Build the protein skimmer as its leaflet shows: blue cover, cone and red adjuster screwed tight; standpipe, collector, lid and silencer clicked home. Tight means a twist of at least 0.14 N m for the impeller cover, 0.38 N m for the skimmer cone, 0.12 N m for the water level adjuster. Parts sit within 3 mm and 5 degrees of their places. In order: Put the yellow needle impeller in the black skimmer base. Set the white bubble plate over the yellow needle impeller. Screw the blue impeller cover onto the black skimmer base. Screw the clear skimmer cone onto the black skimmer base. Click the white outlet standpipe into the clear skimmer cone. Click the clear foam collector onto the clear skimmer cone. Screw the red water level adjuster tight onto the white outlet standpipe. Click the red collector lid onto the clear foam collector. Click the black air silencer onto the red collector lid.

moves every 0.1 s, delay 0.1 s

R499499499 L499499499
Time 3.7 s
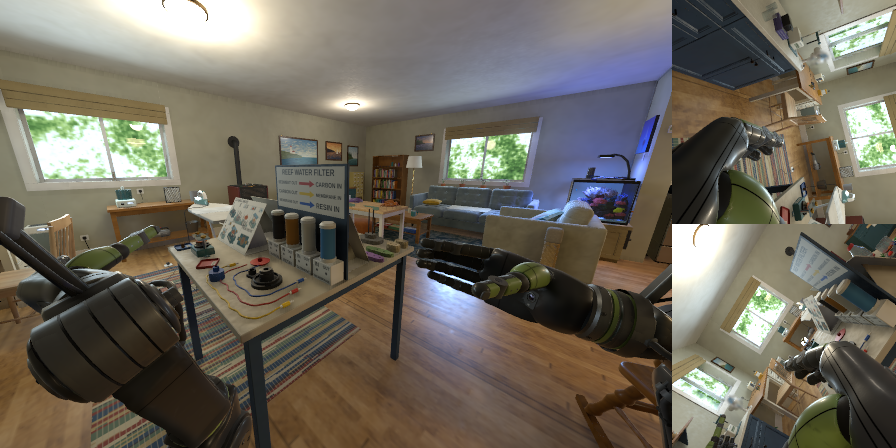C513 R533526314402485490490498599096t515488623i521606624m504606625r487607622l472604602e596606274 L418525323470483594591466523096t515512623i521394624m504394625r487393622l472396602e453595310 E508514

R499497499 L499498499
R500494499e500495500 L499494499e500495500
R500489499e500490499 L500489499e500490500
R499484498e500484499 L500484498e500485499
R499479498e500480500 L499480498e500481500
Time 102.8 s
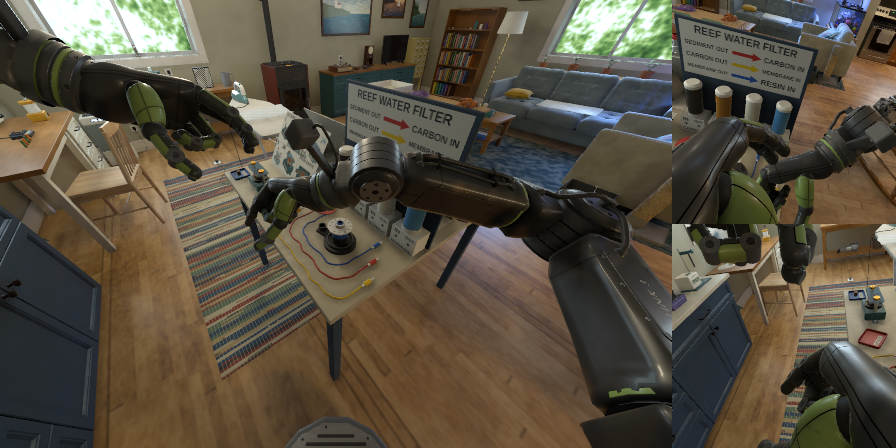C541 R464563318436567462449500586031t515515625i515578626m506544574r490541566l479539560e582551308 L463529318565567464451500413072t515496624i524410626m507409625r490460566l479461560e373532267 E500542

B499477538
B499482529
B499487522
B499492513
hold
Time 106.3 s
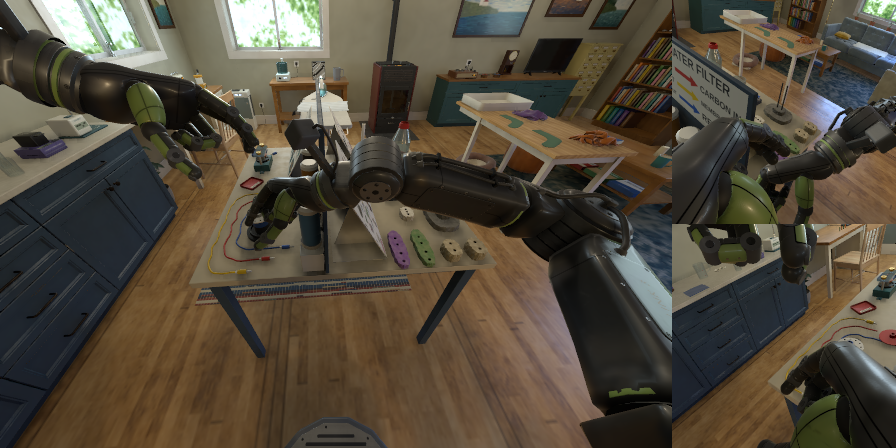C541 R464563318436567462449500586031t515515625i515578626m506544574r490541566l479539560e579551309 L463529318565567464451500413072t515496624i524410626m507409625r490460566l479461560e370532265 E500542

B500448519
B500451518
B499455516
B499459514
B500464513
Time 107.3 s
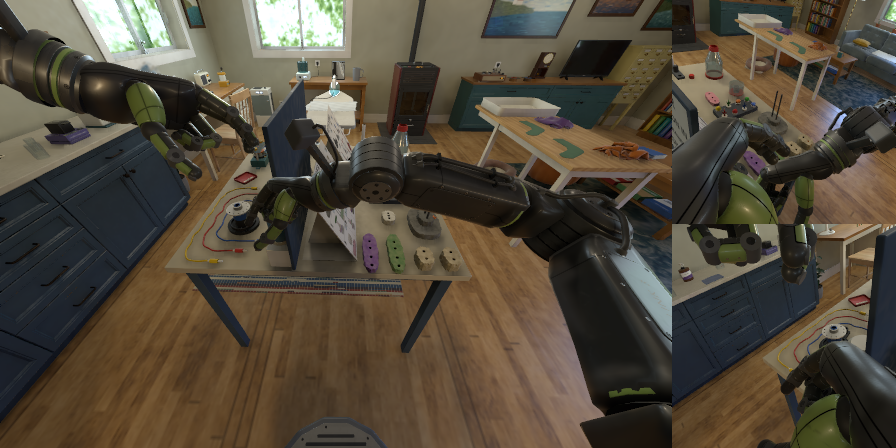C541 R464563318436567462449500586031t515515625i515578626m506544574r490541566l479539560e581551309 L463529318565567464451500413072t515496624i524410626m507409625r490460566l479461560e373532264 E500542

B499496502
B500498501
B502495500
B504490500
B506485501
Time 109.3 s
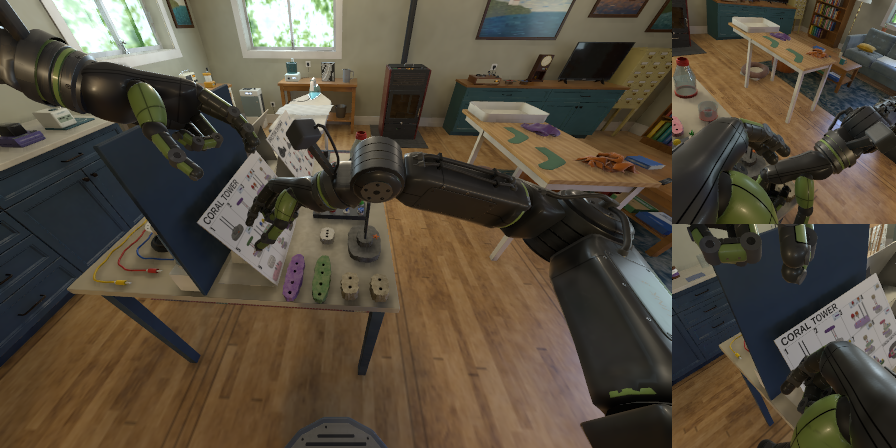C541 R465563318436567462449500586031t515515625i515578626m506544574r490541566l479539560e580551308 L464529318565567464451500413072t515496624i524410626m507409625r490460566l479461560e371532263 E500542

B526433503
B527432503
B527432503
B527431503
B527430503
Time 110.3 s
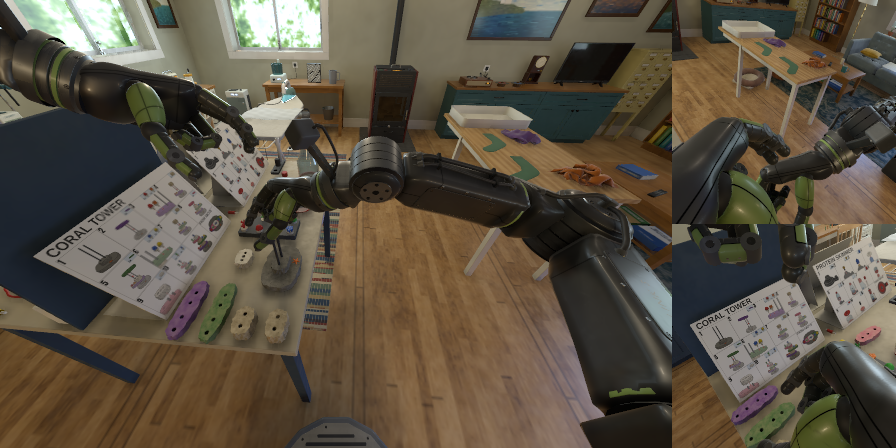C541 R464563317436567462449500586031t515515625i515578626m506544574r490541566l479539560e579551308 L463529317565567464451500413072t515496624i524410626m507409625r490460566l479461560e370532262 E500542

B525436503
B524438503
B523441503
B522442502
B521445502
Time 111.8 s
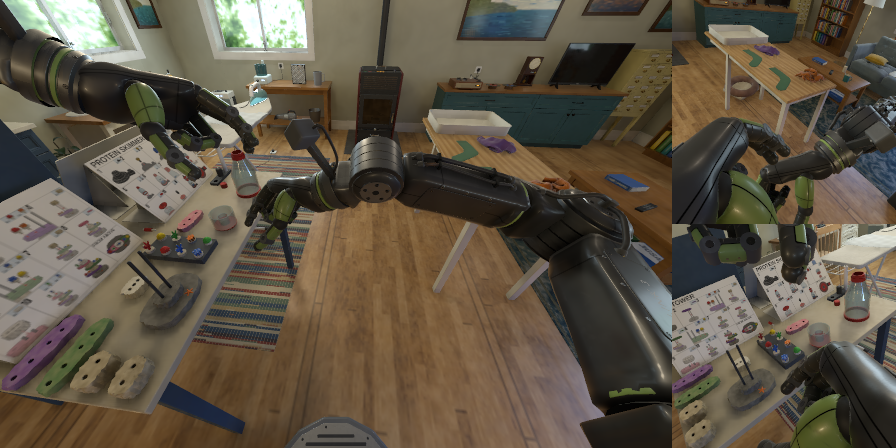C541 R464563317436567462449500586031t515515625i515578626m506544574r490541566l479539560e581551309 L463529317565567464451500413072t515496624i524410626m507409625r490460566l479461560e372532263 E500542

B504490500
B502495500
hold
B503499502
B507498504
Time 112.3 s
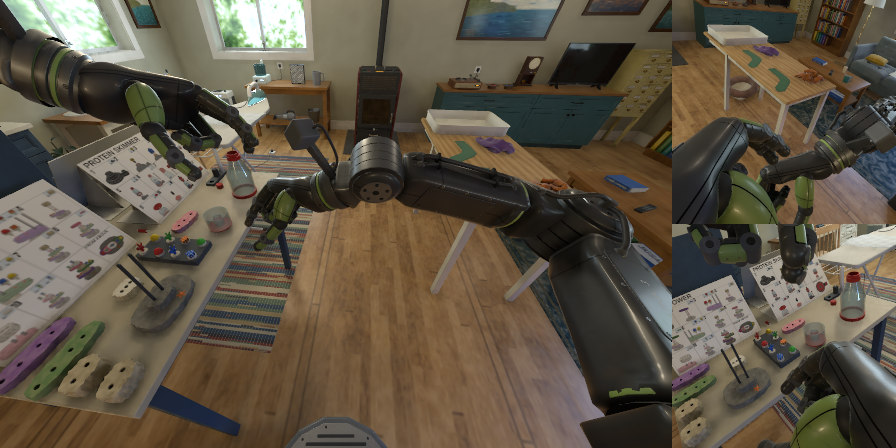C541 R464563317436567462449500586031t515515625i515578626m506544574r490541566l479539560e582551309 L463529317565567464451500413072t515496624i524410626m507409625r490460566l479461560e374532264 E500542

B511496506
B514495507
B518494509
B522493512
B525491514
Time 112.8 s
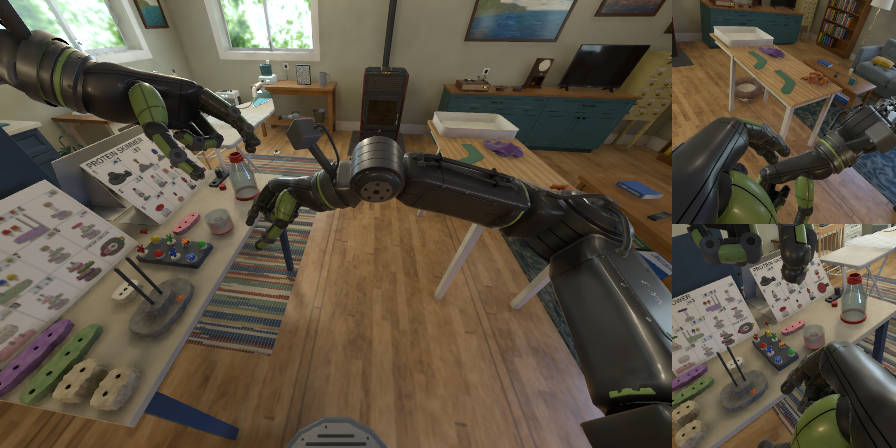C541 R465563318436567462449500586031t515515625i515578626m506544574r490541566l479539560e582551308 L464529318565567464451500413072t515496624i524410626m507409625r490460566l479461560e374532264 E500542

B529490516
B532490517
B535489519
B538487520
B541486522
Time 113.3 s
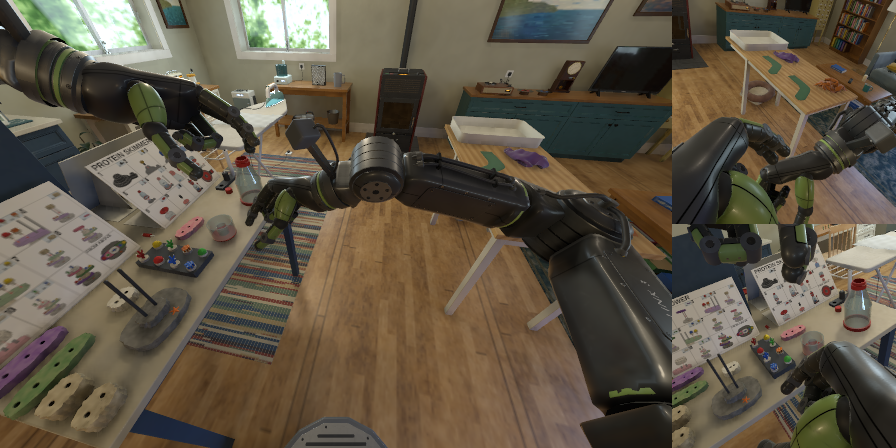C541 R465563318436567462449500586031t515515625i515578626m506544574r490541566l479539560e582551307 L464529318565567464451500413072t515496624i524410626m507409625r490460566l479461560e374532263 E500542

B544486524
B547485526
B549484527
B551484527
B553483528
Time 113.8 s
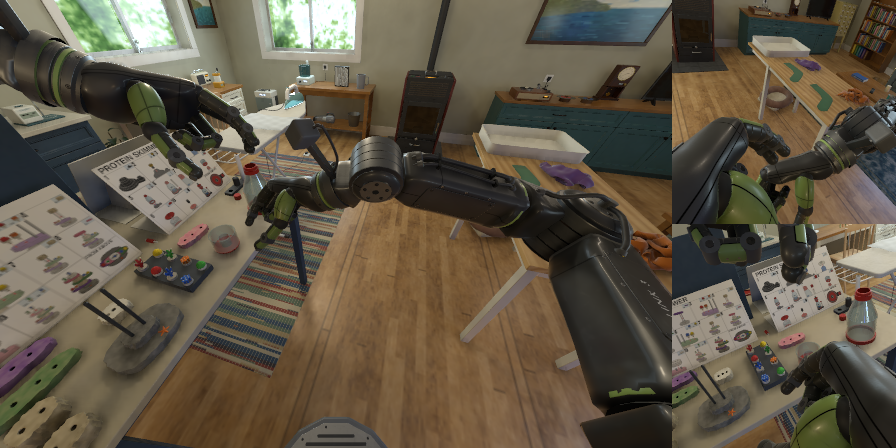C541 R464563318436567462449500586031t515515625i515578626m506544574r490541566l479539560e582551306 L463529318565567464451500413072t515496624i524410626m507409625r490460566l479461560e373532263 E500542

B555483530
B556482531
B558481531
B559481531
B561481532
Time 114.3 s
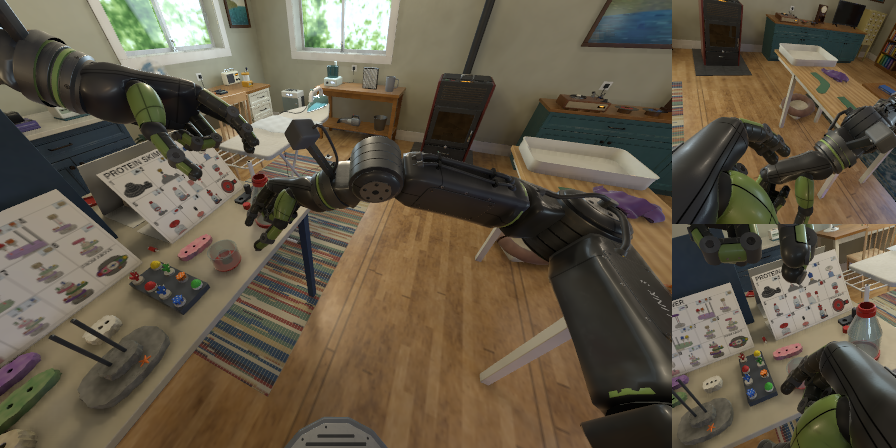C541 R464563318436567462449500586031t515515625i515578626m506544574r490541566l479539560e582551305 L463529318565567464451500413072t515496624i524410626m507409625r490460566l479461560e373532262 E500542

B562481533
B562481534
B562481534
B561481533
B561481533
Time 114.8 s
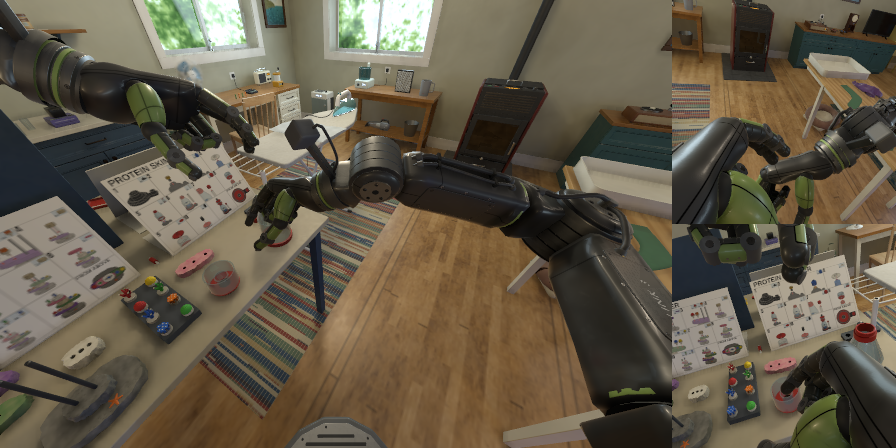C541 R464563318436567462449500586031t515515625i515578626m506544574r490541566l479539560e582551305 L463529318565567463451500413072t515496624i524410626m507409625r490460566l479461560e373532262 E500542

B561481533
B560481532
B560481532
B559481532
B557482531
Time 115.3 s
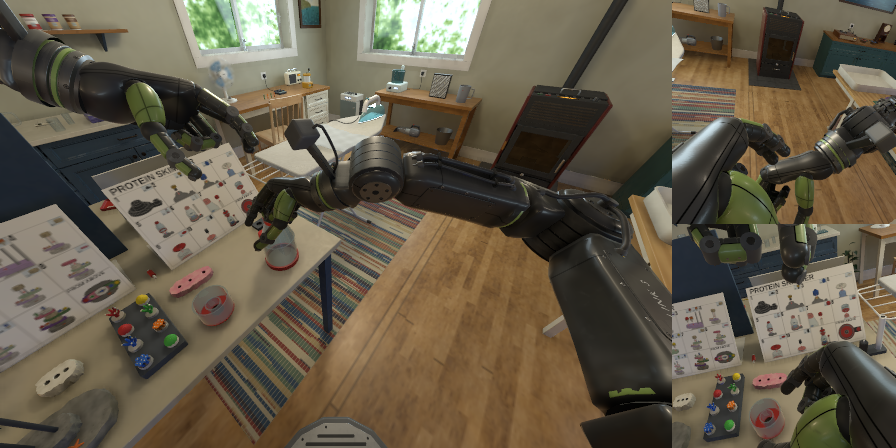C541 R464563317436567462449500586031t515515625i515578626m506544574r490541566l479539560e582551305 L463529317565567464451500413072t515496624i524410626m507409625r490460566l479461560e373532262 E500542

B555483530
B554483529
B552483528
B549484526
B547485525
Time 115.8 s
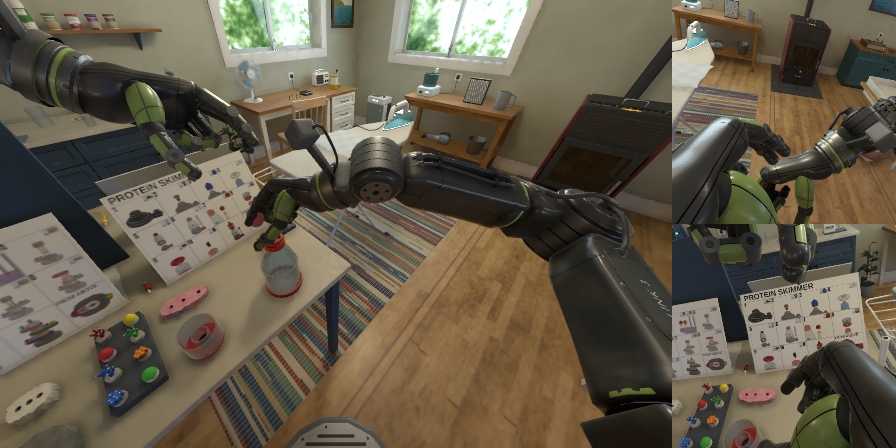C541 R464563317436567462449500586031t515515625i515578626m506544574r490541566l479539560e582551306 L463529317565567464451500413072t515496624i524410626m507409625r490460566l479461560e373532262 E500542

B545485524
B543486523
B539487521
B535489519
B533489518
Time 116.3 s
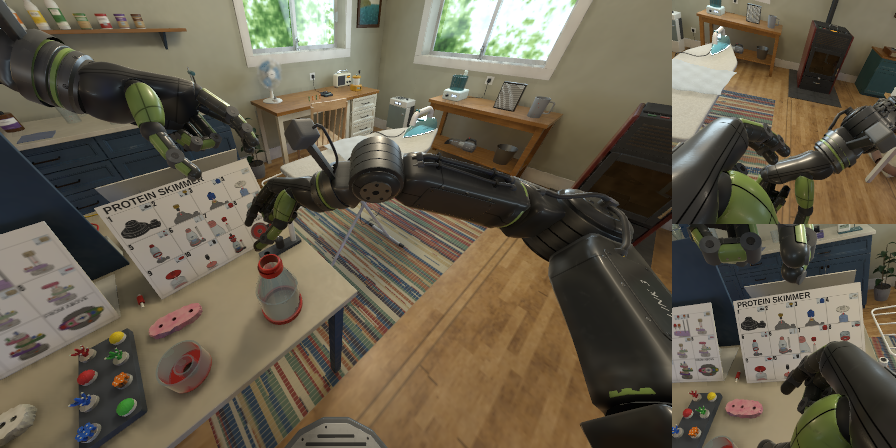C541 R464563317436567462449500586031t515515625i515578626m506544574r490541566l479539560e582551306 L463529317565567463451500413072t515496624i524410626m507409625r490460566l479461560e373532262 E500542

B530490517
B526491515
B522493512
B519494510
B516495508
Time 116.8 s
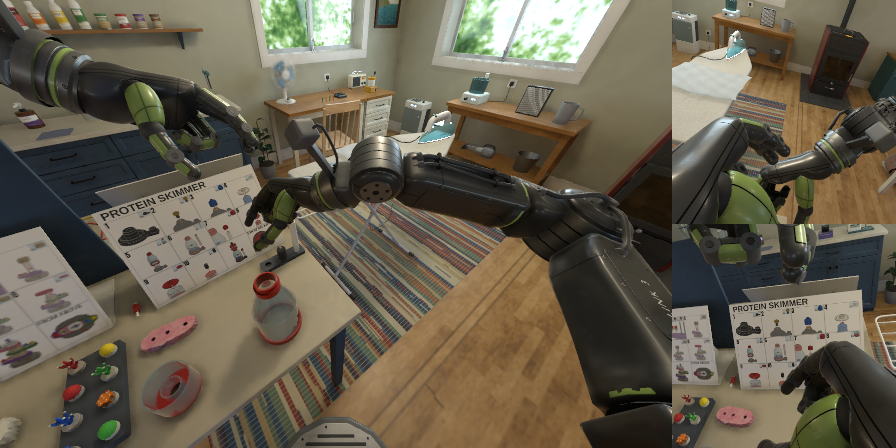C541 R464563317436567462449500586031t515515625i515578626m506544574r490541566l479539560e582551308 L463529317565567463451500413072t515496624i524410626m507409625r490460566l479461560e373532262 E500542

B512496506
B508497504
B504498502
hold
hold
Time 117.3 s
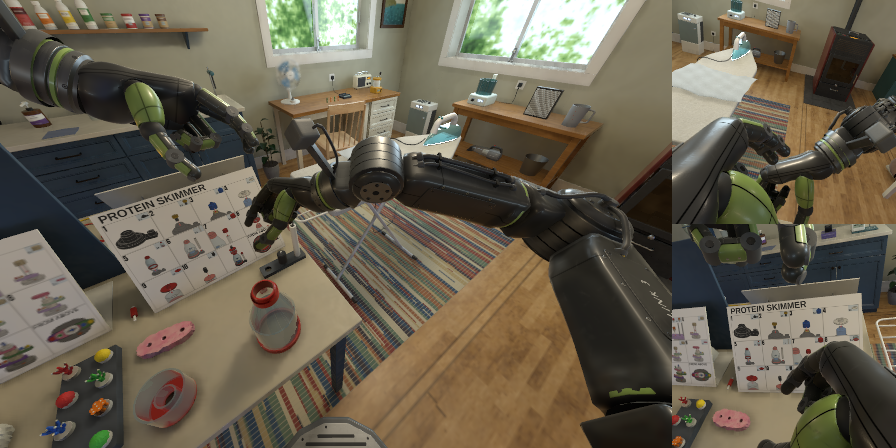C541 R464563317436567462449500586031t515515625i515578626m506544574r490541566l479539560e582551309 L463529317565567463451500413072t515496624i524410626m507409625r490460566l479461560e374532263 E500542

hold
hold
hold
hold
hold
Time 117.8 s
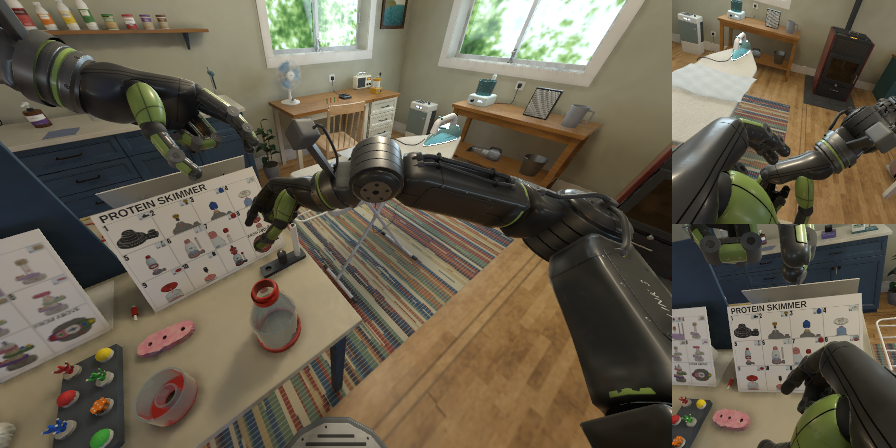C541 R465563318436567462449500586031t515515625i515578626m506544574r490541566l479539560e582551309 L463529318565567464451500413072t515496624i524410626m507409625r490460566l479461560e374532264 E500542

hold
hold
hold
Rt500499500i501502500m500500501
Rt500494501i502508501m499501512
Rt500484501i505517501m498514535
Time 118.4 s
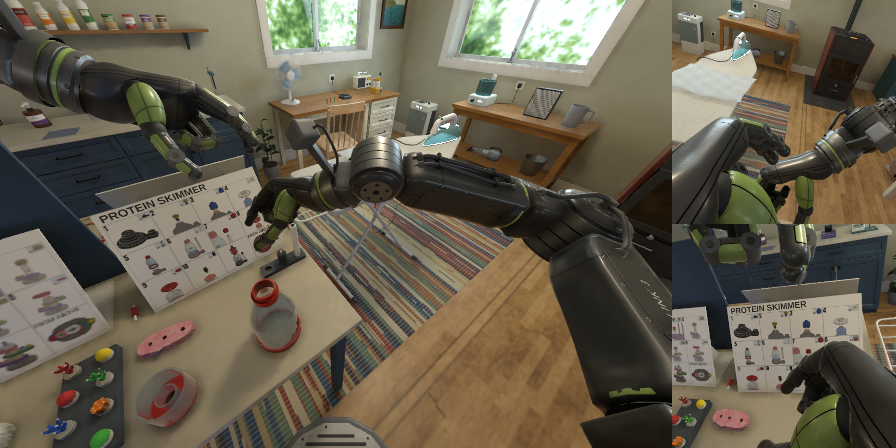C541 R465563317436567462449500586032t515515625i515579626m506544575r490541566l479539560e582551309 L463529317565567464451500413072t515496624i524410626m507409625r490460566l479461560e374532264 E500542

Rt500477499i507523499m499537547
Rt500479497m501558537
Ri505511497m502545517
Rm501527502
Rm500512500
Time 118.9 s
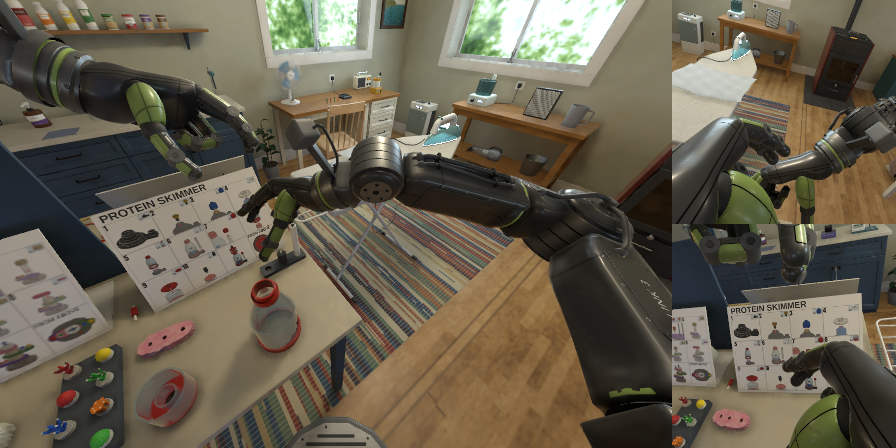C541 R465563317436567462449500586096t515489623i523603625m506598625r490541566l479539560e582551309 L463529317565567464451500413072t515496624i524410626m507409625r490460566l479461560e374532264 E500542

Rm500507500
Ri500504499
hold
R501500499501500499500t500502501i500501500m500498500
R500504498502499496500
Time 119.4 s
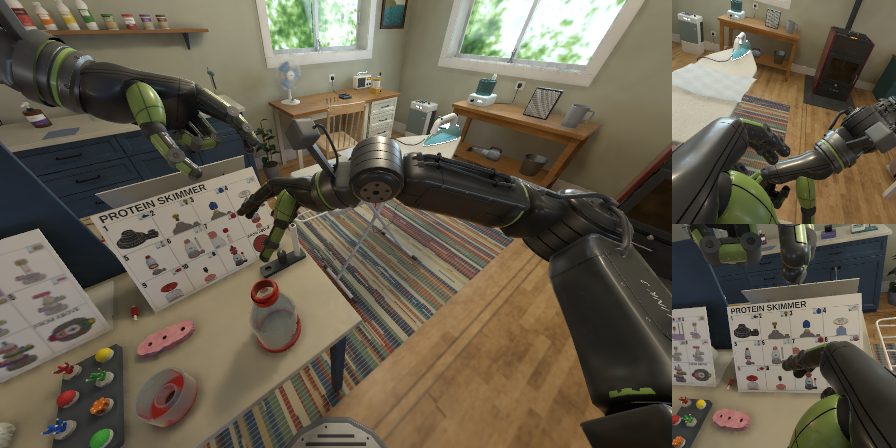C541 R465563317436567462449500586096t515488623i524605625m506606625r490541566l479539560e582551309 L463529317565567464451500413072t515496624i524410626m507409625r490460566l479461560e374532264 E500542

R498510497505498492500t500505502i500496501m500495500
R495520496510496485500t500507502i500499500m500499500
R493529494514495478500t500513503i500498501m500497501r500500498l500501498 L501501500
R492535493517494475500t500504500i500500499m500496500r500499500l500501500 L501506504500498500500
R491536492518494474500t500501499 L501514511500496500500
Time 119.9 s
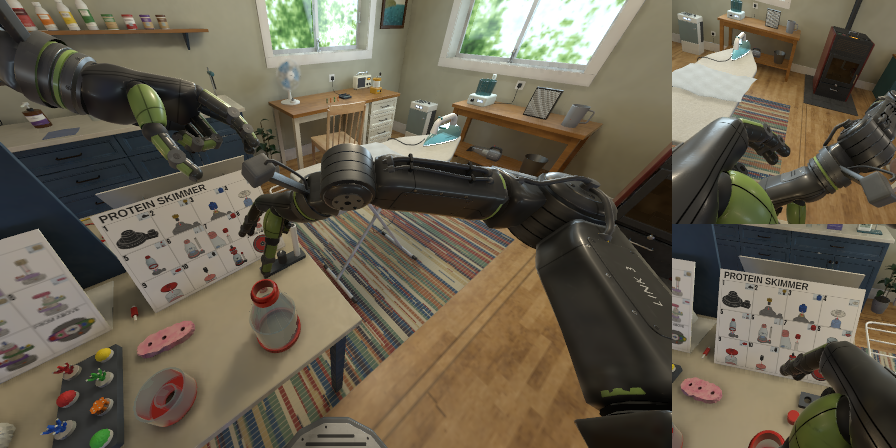C541 R463574316459587472443500582088t515498626i523599626m506602626r490541565l479539559e575546312 L463530318565567464451500413072t515496624i524410626m507409625r490460566l479461560e374532264 E500542

R491535492519494475500t500498499i500499499m500496500r500500501l500500501e457479504 L501527521500492500500
R493532493517495478500t500500499i500497499m500496500e457481501 L501538530500489500500
R496523495512497484500t500505501i500498501r500501499 L501542534500488499500
R498514497508498490500t501515501i500494501m500493500r500500497l500500498 L502544535500487499500
R500505498t500505501i500497501m500497500r500500499l500499500 L502545535500487500500
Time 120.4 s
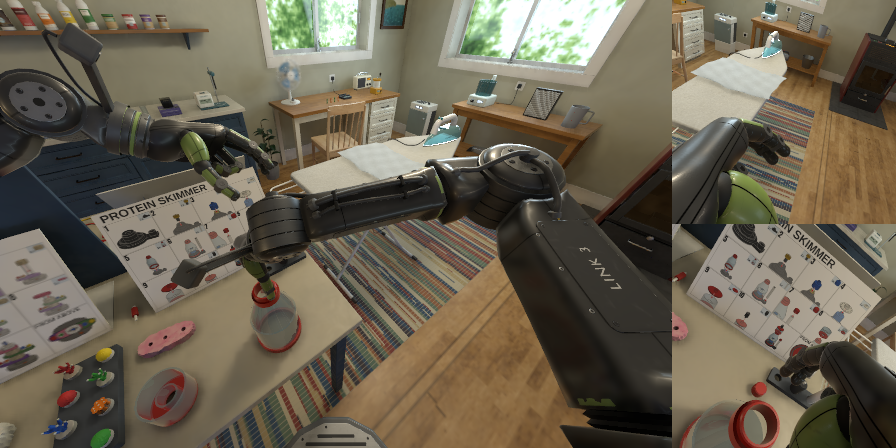C541 R461592314498600498436500577081t515500625i523596626m506596625r490540566l479539559e555537313 L464548333571566475467500406072t515496624i524410626m507409625r490460566l479461560e374537265 E500542

Rt500510500i500493500m500494500r500500498l500500498 L502545535500487500500
R502499498500500500500t500491499i500502499m500503500r500500502l500500501 L502545535501487500500e506505513
L501545535501487500500
L501543534501487500500
R500499499t500496499 L501540531500488499500
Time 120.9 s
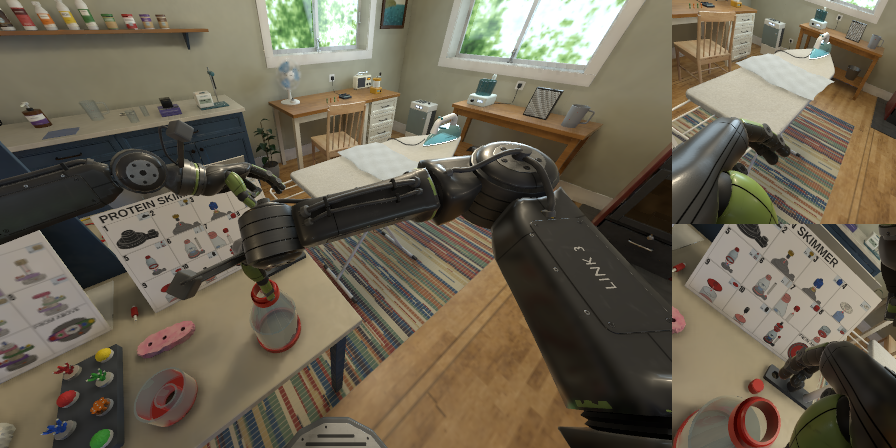C541 R460593314500600500435500576079t515501625i523594626m506594626r490540566l478539559e552536313 L464574353575565492489500401072t515496624i524410626m507409625r490460566l479461560e376541272 E500542

L501528523500491499500
L501517514501494500500
L501507506
hold
hold
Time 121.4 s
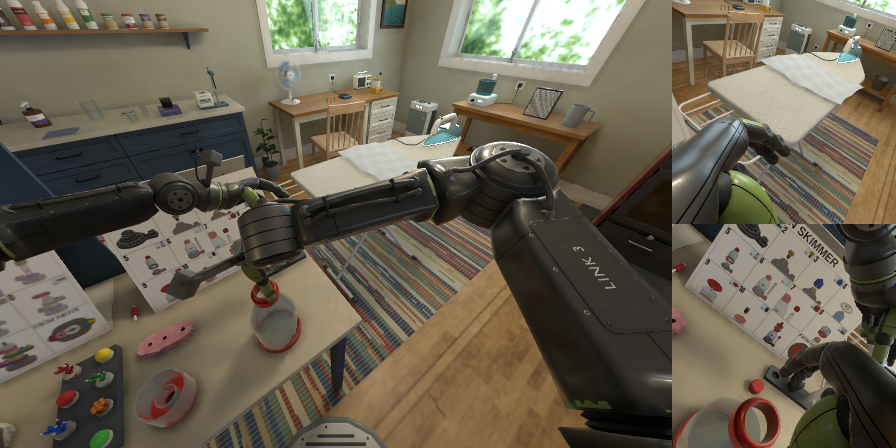C541 R460593314500600500435500576082t515498624i523595625m506595626r490540566l478539559e552536313 L464585362576565501501500400072t515496624i524410626m507409625r490460566l479461560e380543278 E500542

hold
R501507499t500501500m500499500
R502515498
R502520497
R501521498
R501519498
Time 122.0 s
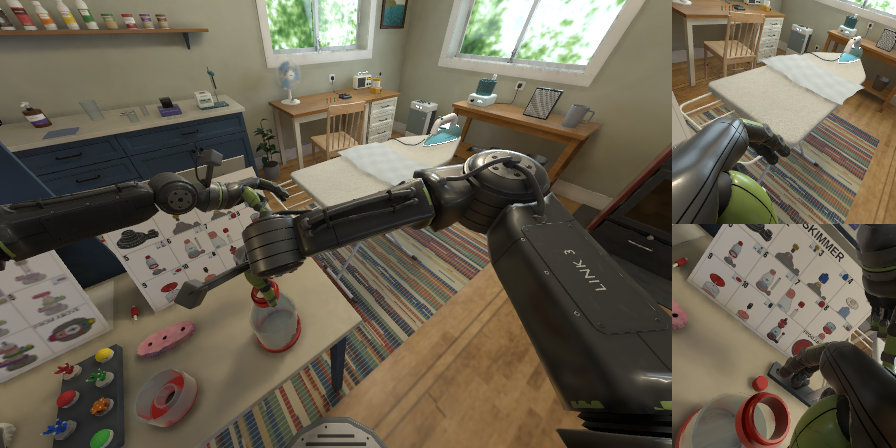C541 R460599314500600500435500576080t515499624i523595625m506594626r490540566l478539559e552539313 L464585362576565501501500400072t515496624i524410626m507409625r490460566l479461560e380543278 E500542

R501514499
R501507499
R501502499
hold
Rt500506500i500495500m500495500
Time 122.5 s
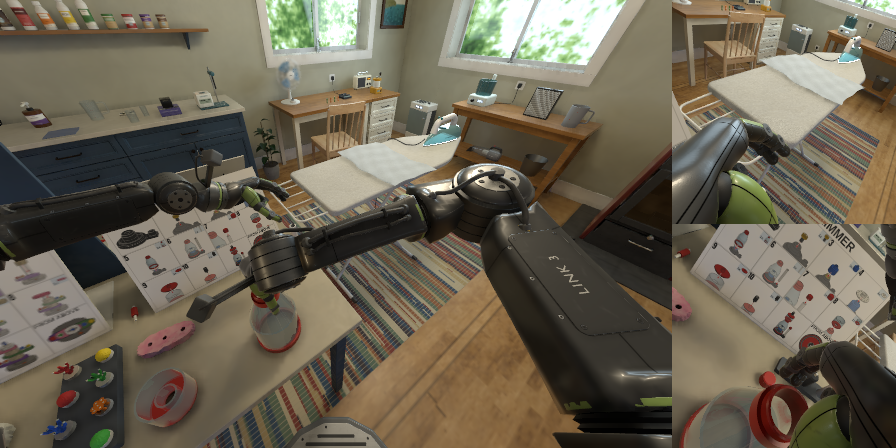C541 R460605313500600500435500576080t515499624i523595625m506594626r490540566l478539559e551544314 L464585362576565501501500400072t515496624i524410626m507409625r490460566l479461560e380543278 E500542

hold
Rm500495500
Rt500505500i500496500m500495500
Rt500505500i500496500m500495500
Rt500505500i500495500m500495500
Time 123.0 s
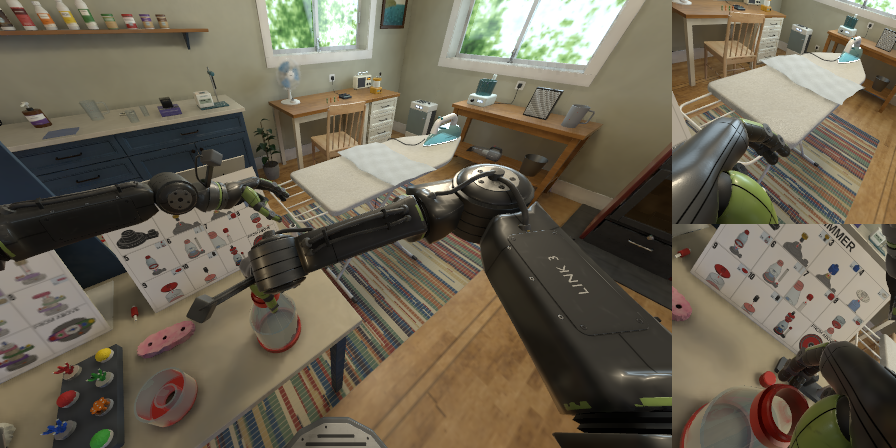C541 R460605313500600500435500576069t515505624i523589625m506588626r490540566l478539559e551544314 L464585362576565501501500400072t515496624i524410626m507409625r490460566l479461560e380543278 E500542

Rt500505500i500495500m500495500
Rt500505500i500495500m500495500
Ri500495500m500495500
Rt500504500i500495500m500500499
Rt500499500i500495500m500501500
